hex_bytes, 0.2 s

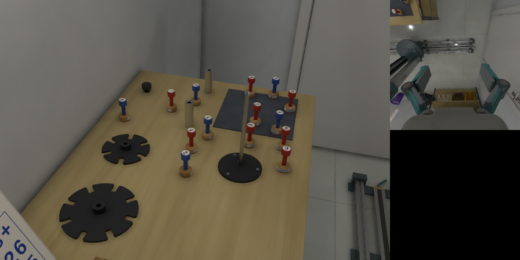R 520 187 1341, 0 100 0, 27 0 96, 96. Base. Camera 664, 1 58 81, 100 -1 0

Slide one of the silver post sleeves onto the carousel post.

8177EA80D800800800000800800800
